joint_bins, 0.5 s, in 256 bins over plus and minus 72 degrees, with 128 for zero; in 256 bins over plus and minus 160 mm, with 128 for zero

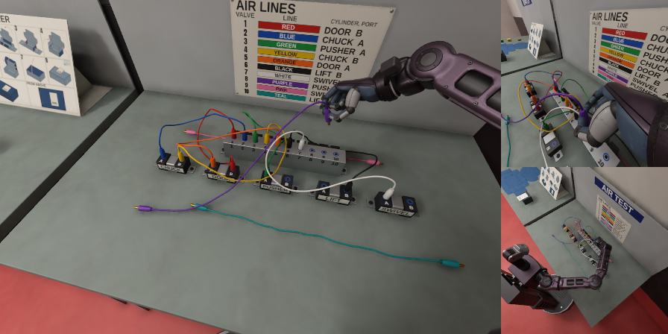R joints 92 56 -91 82 123 -54 11, 558 -173 197, -27 57 -77, 94 33 -9, 3, tips 15 27 90, 15 48 92, 5 38 53, -8 36 47, -18 35 43. Torso joints 674. Base. Head 0 50. Camera 131 -5 531, 64 0 -77, 0 -100 0

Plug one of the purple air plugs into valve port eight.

127 128 128 126 129 127 127 0 128 128 128 128 128 128 128 128 128 128 128 128 128 128 128 128 136 117 131 128 128
